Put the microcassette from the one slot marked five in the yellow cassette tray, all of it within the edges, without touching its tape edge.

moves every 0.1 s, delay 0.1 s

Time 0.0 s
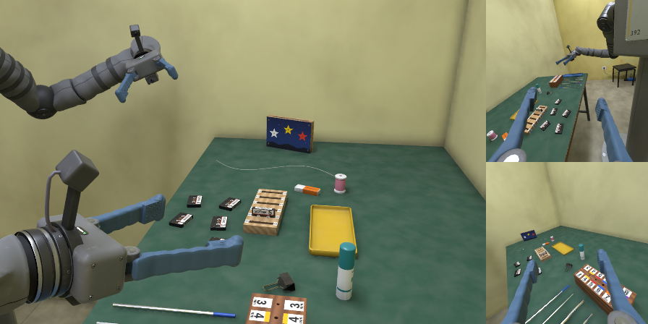C521 R485564368568521570571503430124e361570338 L443552515518517403408537489124e355573567

hold
Re497491493
Re493477482
Re490464473
Re491458470
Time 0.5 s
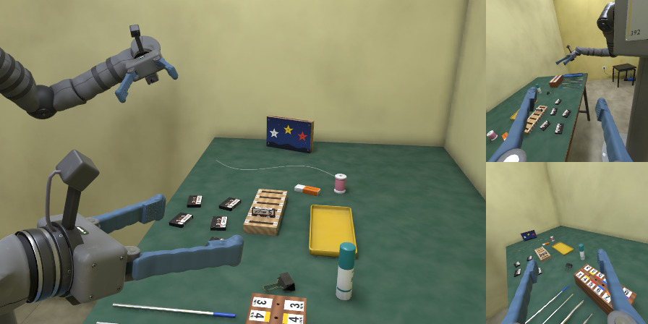C521 R485564368568521570571503430124e359564333 L443552515518516403408537489124e355573567

Re493456472
Re496456474
Re499457476
Re501459479
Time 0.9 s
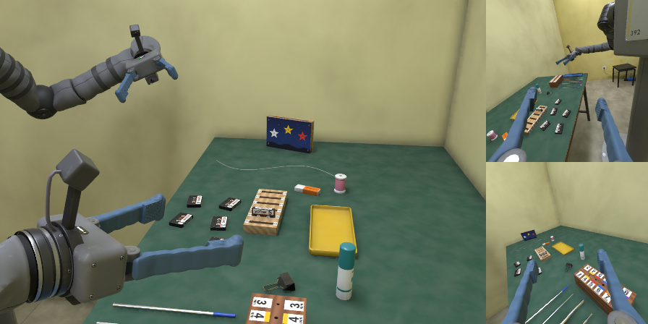C521 R485564368568521570571503430124e357549324 L443551515518516403408537489124e355573567

R500501502500500500460e502469485
R502501507501501500460e501487494
R503503516502503499460e499506503
R506506529503506498500e496524513
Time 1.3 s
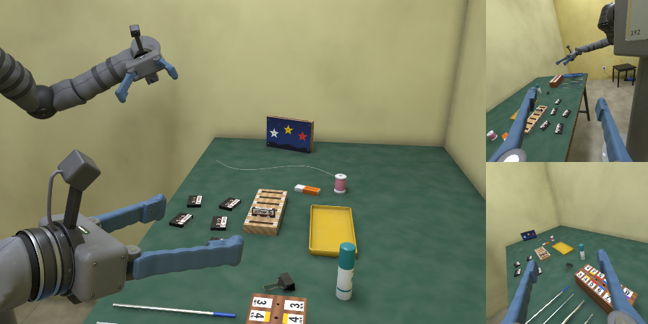C521 R486565370569521569570504429108e358543320 L443552515518517403408537489124e355573567

R507509541504510498460e494535520
R509510552505514497466e495536522
R509509555505515496500
R507508548504514496500
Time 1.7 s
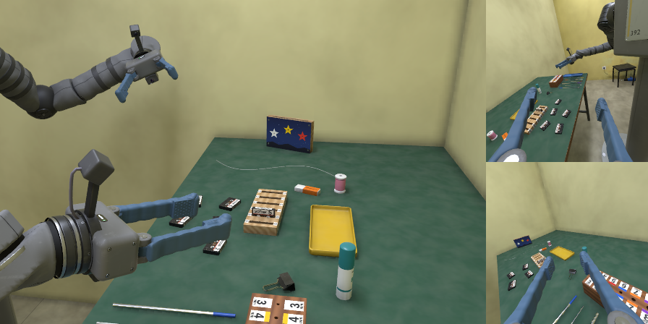C521 R489568383577516562562505421050e357552326 L443551515518517403408537489124e355573567

R504504541504512497500
R502504535503511498500e549460465
R503506536503512498500e561471472
R505511540501515500500e567500490
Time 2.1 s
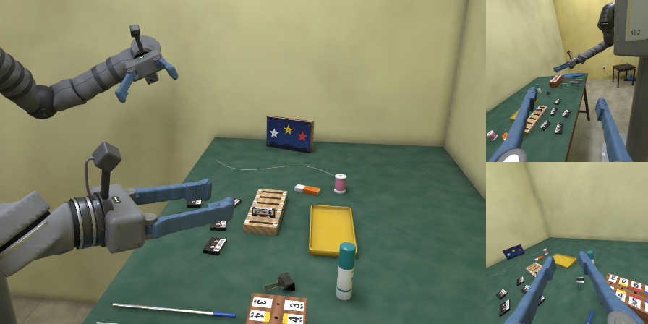C521 R491570400587509549549507413050e371543317 L443552515518517403408537489124e355573567

R506513544500517501500e572523504
R506514545498518504500
R505515543497518506500e540571543
R504516545497518509500e520588565
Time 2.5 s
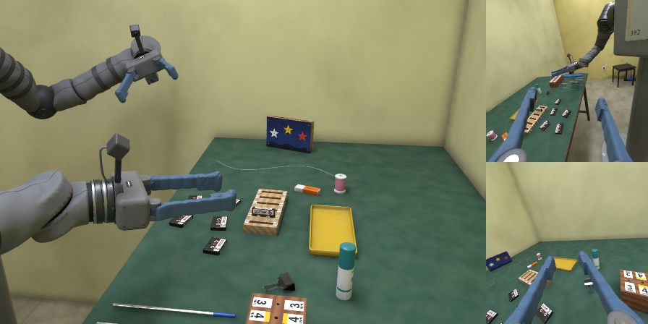C521 R493574414595511530529507405050e391557322 L443552515518517403408537489124e355573567

R504517549496518512500e511595586
R504517552496517514500e513587601
R505517552496515516500e513573610
R505518551496514517500e512557614
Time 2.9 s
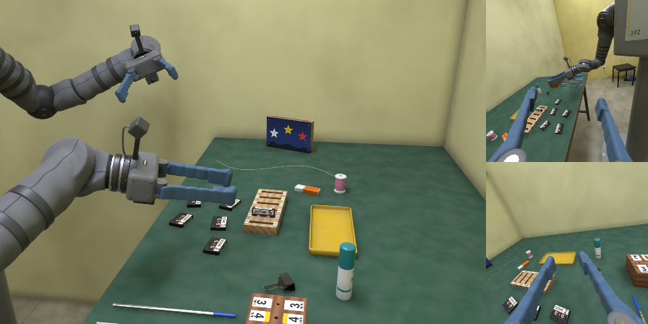C521 R495579428597523511509506401050e394581345 L443552515518517403408537489124e355573567

R506518549497514518500
R507520549498514518500
R508521549499514519500
R510524548499513518500
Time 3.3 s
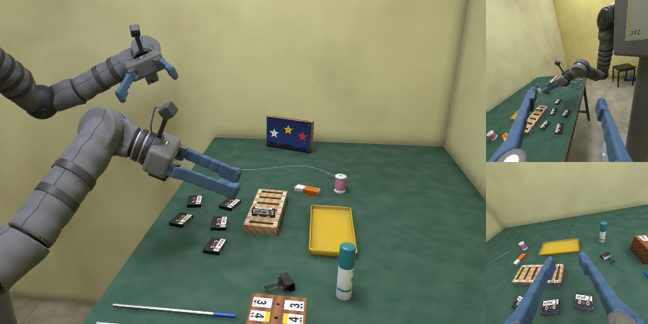C521 R498586447589545492489503401050e399599393 L443551515518517403408537489124e355573567

R512526545500511516500
R515527537500509513500
R517526526
R516521516500503504500
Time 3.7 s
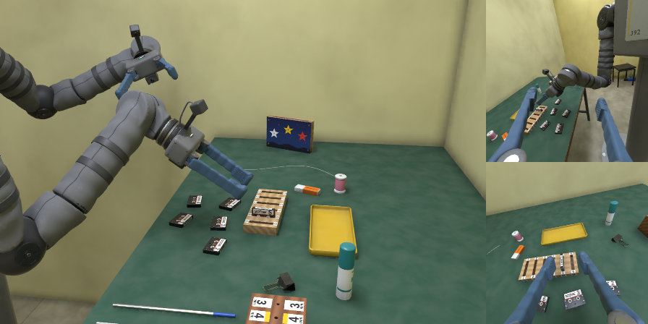C521 R503595461579559482477500403050e404597416 L443552515518517403408537489124e355573567

R513516507
R508509502
R505505500
hold
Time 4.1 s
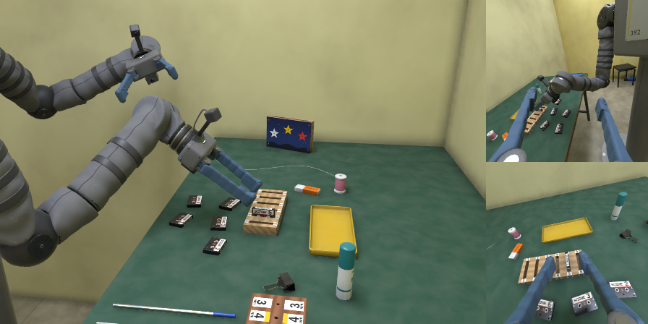C521 R506599463578560481476500403050e407597417 L443552515518517403408537489124e355573567

hold
hold
hold
R504505499500499500486
R509510499
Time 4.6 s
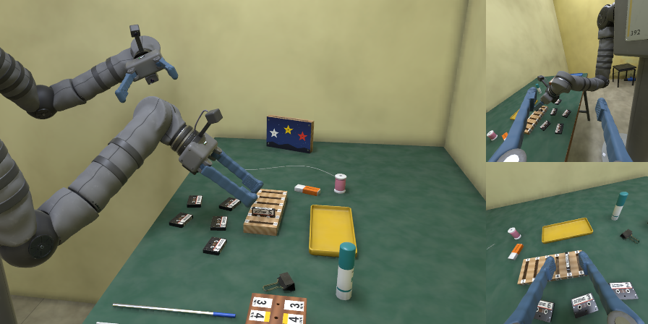C521 R506600462578559481477500403050e407597417 L443552515518517403408537489124e355573567

R516516498
R519519497
R516516497501499501500
R511512498
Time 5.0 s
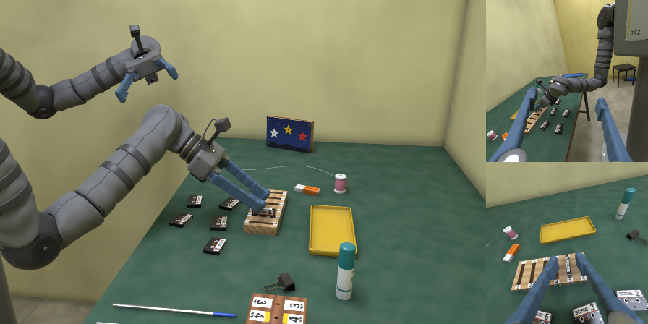C521 R511605462578560481477500403036e410596415 L443552515518517403408537489124e355573567

R506506499
R503503499500500500500
R502501500
hold
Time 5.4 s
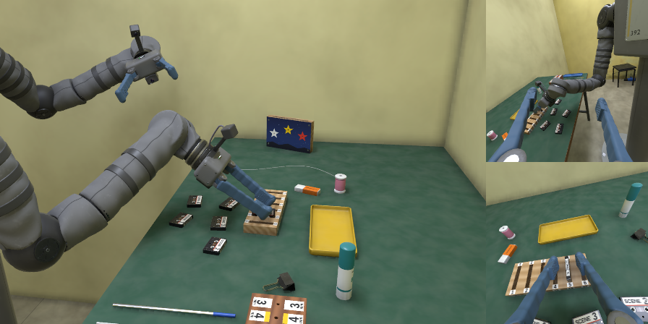C521 R514607461578560482478500403036e412596413 L443552515518517403408537489124e355573567

hold
R500500500500500500464
hold
hold
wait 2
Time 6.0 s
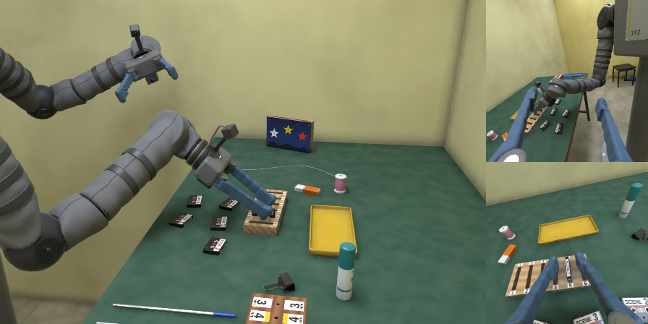C521 R514607461578560482478500403029e412596413 L443551515518517403408537489124e355573567

hold
hold
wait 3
R500495500
R500490500
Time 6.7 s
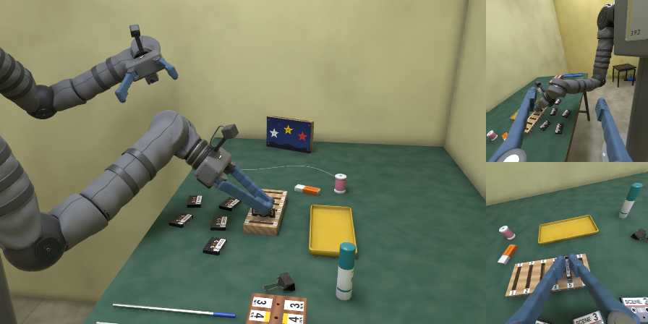C521 R514607461578560482478500403006e412596413 L443552515518517403408537489124e355573567

R501483500
R504479499502500499500
R516478496508500498500e514497495
R528480493514499497500
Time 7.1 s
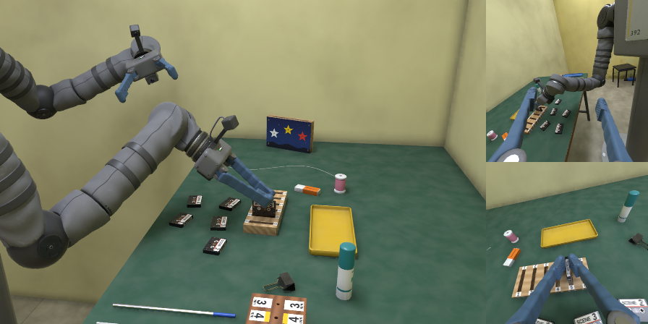C521 R515602461578560483478501402006e412596415 L443552515518516403408537489124e355573567

R537485491519499496500
R539491492522498496500
R537496492523498496500
R536499492524498495500
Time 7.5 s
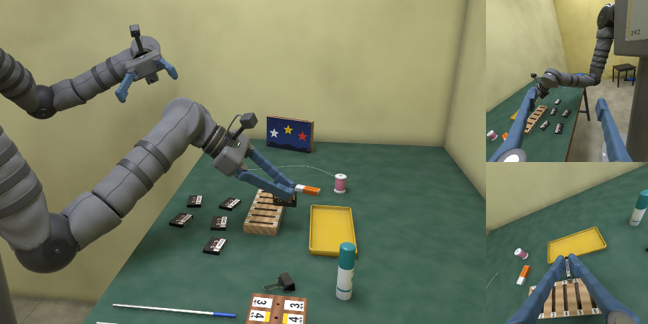C521 R528597458581558499479526406006e419594408 L443551515518517403408537489124e355573567

R535501492524498495500
R535504492524498495500
R536507492523498495500
R535510492522498495500
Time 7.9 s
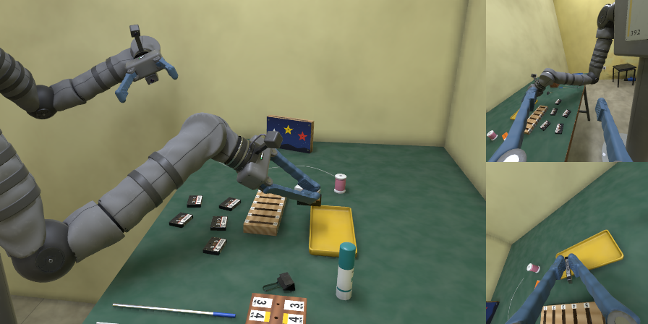C521 R540598455584552515483552416006e420594402 L443552515518517403408537489124e355573567

R531514492519499495500
R524516493516499496500
R515516496
R508513498506500499500
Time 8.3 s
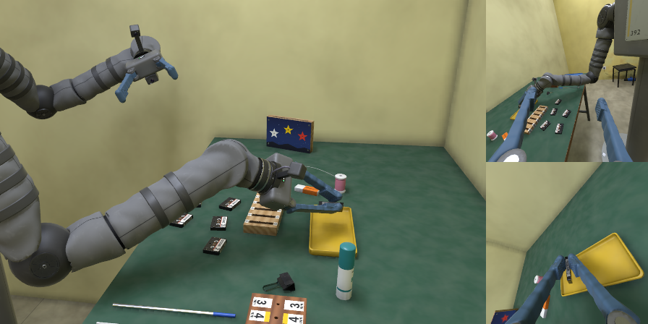C521 R549602453586544526487568428006e420594400 L443552515518517403408537489124e355573567

R503509500
hold
R500503500
hold
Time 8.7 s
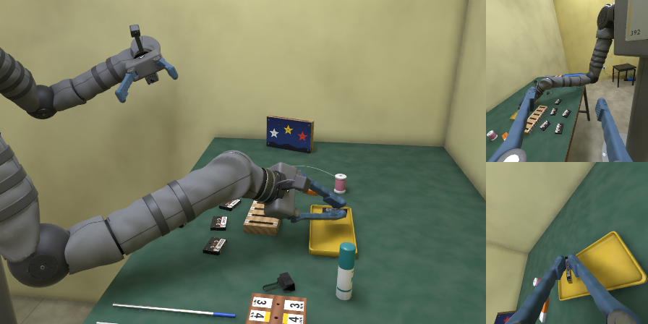C521 R550605453586543527487570429006e420594401 L443552515518517403408537489124e355573567

hold
hold
R500503500
R500506500
R499509500e499500495
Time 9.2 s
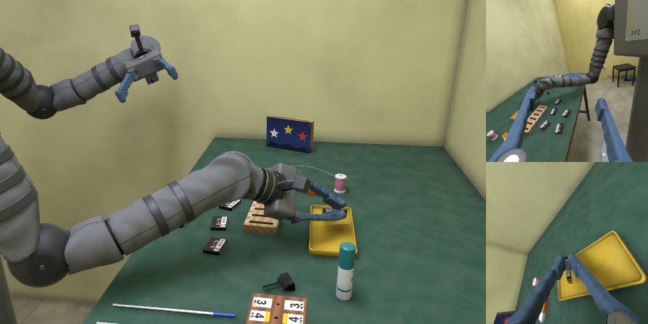C521 R550605453586543527487569429006e420594401 L443551515518517403408537489124e355573567

R499510500
R500508499500499500500
R500506500
R500503500
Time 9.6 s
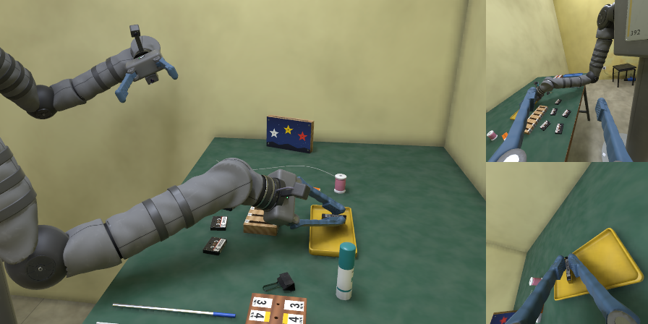C521 R550608452586543527488569429006e420595399 L443552515518517403408537489124e355573567

R500502500500500500510
R500501500
hold
hold
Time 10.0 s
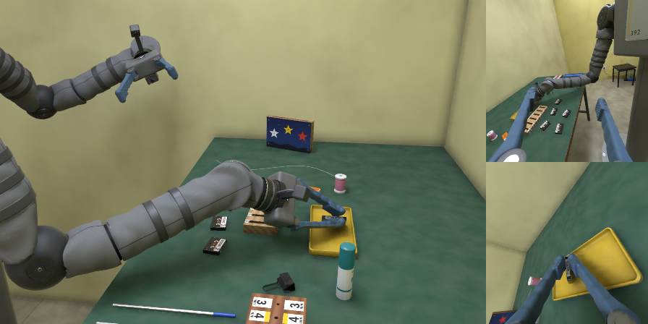C521 R550609453586543527488569429007e420595399 L443552515518517403408537489124e355573567

hold
hold
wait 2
R500501497e503499490
R499501494e505498481
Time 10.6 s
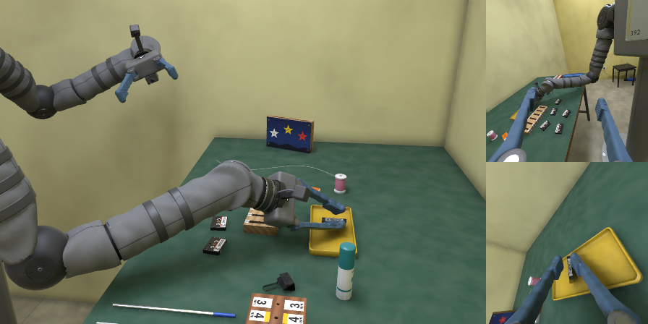C521 R550609453586543527488569429017e420595399 L443552515518517403408537489124e355573567

R499502490e507496473
R498499489e507495471
R496490490e506495474
R493478491499500500540e506495479
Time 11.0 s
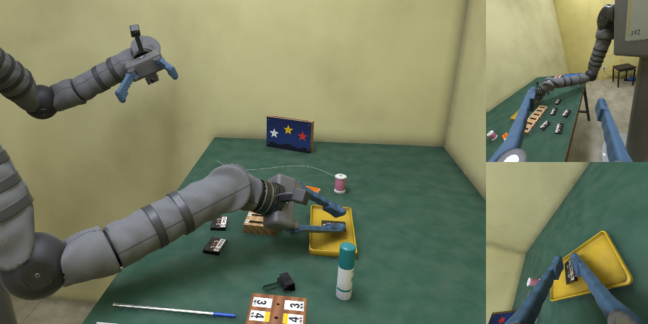C521 R549609449586543527488569429017e422593390 L443552515518516403408537489124e355573567

R488466496493500501540
R484460500485500502540
R480459503480500503540
R477463504478500504540
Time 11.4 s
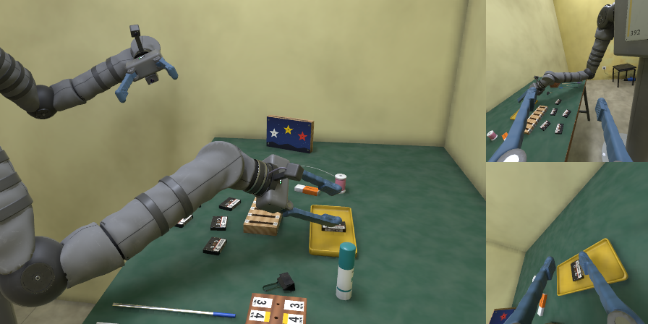C521 R545598448586546523487562423057e424592386 L443552515518516403408537489124e355573567

R474467505478500504540
R474471505479500504540
R477477505484500503540
R483484504490501503540
